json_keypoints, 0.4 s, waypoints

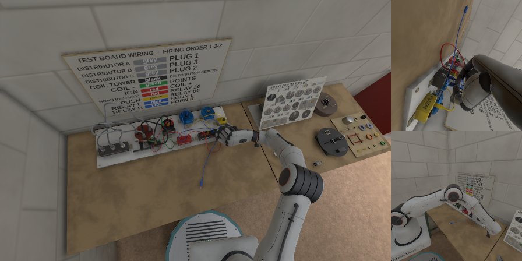R 739 -36 90, 78 56 -29, -58 81 2, 0, tips 25 52 155, 26 77 157, 10 64 89, -14 61 79, -32 59 72. Base. Camera 300 244 989, 42 -14 -89, -9 -99 11
{"arm": {"points": [645.6, -103.7, 124.5, 744.6, -44.6, 89.9, 733.0, -28.3, 90.3], "thumb": [24.9, 52.4, 154.6], "index": [26.2, 77.4, 157.4], "middle": [9.5, 64.0, 89.1], "ring": [-14.3, 61.3, 78.9], "little": [-31.7, 59.4, 71.7]}, "base": [0.0, 0.0, 0.000]}

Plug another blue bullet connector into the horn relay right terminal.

{"arm": {"points": [644.8, -101.9, 122.0, 744.2, -43.7, 87.0, 732.5, -27.2, 86.9], "thumb": [25.9, 58.5, 151.6], "index": [27.1, 72.4, 155.2], "middle": [9.5, 64.0, 89.3], "ring": [-14.4, 61.5, 78.4], "little": [-30.5, 59.4, 72.6]}, "base": [0.1, 0.1, 0.001]}
